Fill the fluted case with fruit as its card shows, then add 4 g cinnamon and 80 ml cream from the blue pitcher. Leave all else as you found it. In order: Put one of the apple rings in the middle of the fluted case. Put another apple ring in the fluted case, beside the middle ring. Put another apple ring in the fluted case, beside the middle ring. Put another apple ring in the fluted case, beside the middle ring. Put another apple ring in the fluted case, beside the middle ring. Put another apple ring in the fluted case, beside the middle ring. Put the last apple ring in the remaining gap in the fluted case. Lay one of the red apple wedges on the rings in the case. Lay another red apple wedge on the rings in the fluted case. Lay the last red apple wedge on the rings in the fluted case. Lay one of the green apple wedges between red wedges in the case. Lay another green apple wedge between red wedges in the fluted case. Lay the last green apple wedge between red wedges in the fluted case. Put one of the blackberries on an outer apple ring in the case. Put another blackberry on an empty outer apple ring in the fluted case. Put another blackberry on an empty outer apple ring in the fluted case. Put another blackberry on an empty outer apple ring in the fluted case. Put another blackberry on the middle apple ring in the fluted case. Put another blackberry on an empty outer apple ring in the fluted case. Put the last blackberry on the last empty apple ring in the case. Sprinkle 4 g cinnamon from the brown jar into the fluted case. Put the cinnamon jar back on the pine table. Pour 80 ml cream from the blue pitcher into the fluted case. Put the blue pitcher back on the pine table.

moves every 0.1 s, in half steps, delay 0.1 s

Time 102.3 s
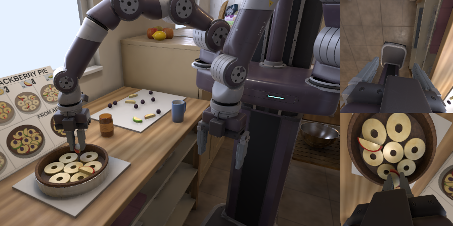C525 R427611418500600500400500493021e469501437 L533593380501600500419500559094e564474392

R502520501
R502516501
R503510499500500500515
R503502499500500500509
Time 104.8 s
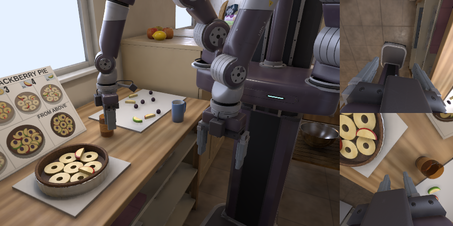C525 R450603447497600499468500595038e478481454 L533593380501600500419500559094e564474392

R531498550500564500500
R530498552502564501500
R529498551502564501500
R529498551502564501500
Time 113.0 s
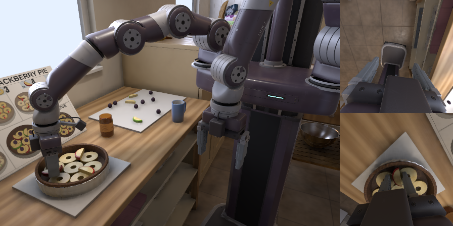C525 R415615395493600495444500583030e470522428 L533593380501600500419500559094e564474393

R503494499
R503476502
R504454508
R508430524
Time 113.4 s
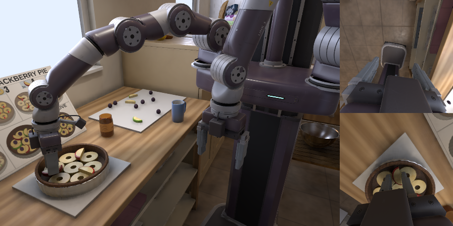C525 R415611396493600495444500583030e470517428 L533593380501600500419500559094e564474393

R512420544
R517430572501498498500
R522452597502496497508
R523474609
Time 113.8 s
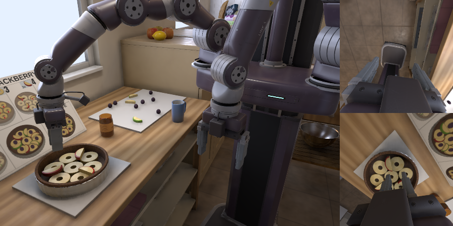C525 R418598410493600495443500582037e473499437 L533593380501600500419500559094e564474393

R524490612502498497500
R525498613502498497500
R526498616
R526498616501498498500
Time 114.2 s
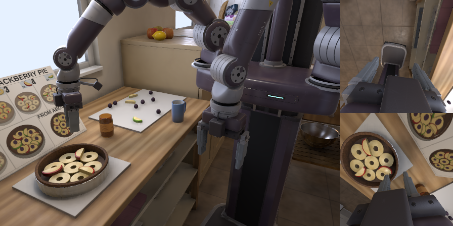C525 R422597433494600495442500581038e474491450 L533593380501600500419500559094e564474392

R526498616501496498500
R526498616504496498500
R526498616
R526500616502498497500
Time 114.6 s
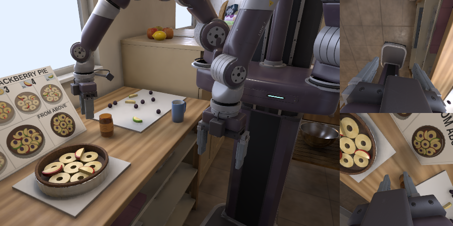C525 R427596458495600496440500580038e476486463 L533593380501600500419500559094e564474392

R526500616502498497500
R526498616
R524498615503498499500
R526498616503496499500
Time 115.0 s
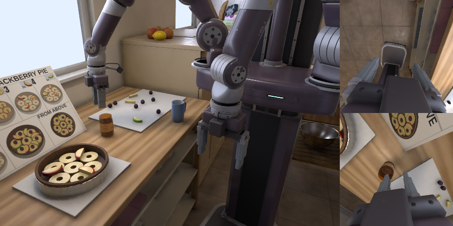C525 R431596478496600496439501579038e477485473 L533593380501600500419500559094e564475392

R526498616504496498500
R526498616
R526498616
R526498619503498499500
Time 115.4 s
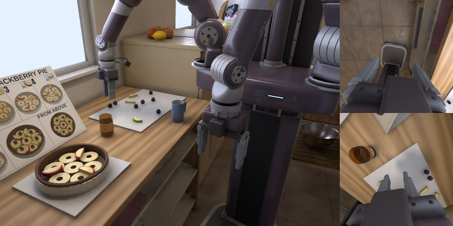C525 R437596505497600497437500578038e481486490 L533593380501600500419500559094e564475392

R526498616
R526498616504498498500
R526500616
R524502615504498498500
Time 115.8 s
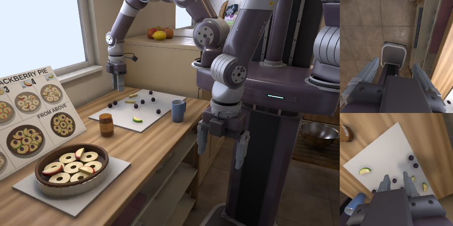C525 R441596530498600498436500577038e484490503 L533593381501600500419500559094e564474392

R526506616503496499500
R526516612503496499500
R526530609
R522546599504498498500
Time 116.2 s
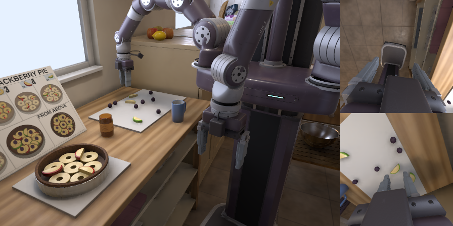C525 R446600553499600498434501575038e486499517 L533593381500600500419500559094e564474392

R519556590
R517556572503498499500
R514550555503498499500
R509538537
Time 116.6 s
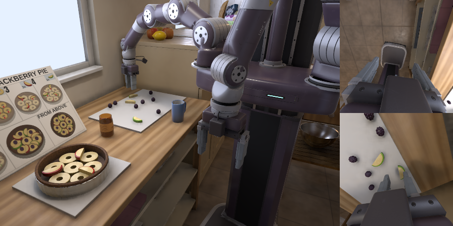C525 R449611568500600498433501574038e487513524 L533593381500600500419500559094e564474392

R506526523
R504514512
hold
R503500499
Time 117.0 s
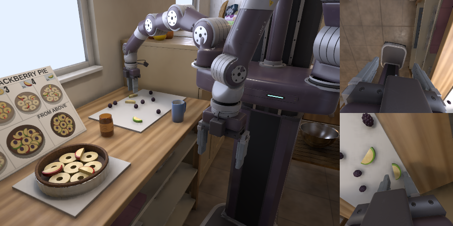C525 R450616572500600499433501574038e488522527 L533593381501600500419500559094e564474392

hold
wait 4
R499498497
hold
hold
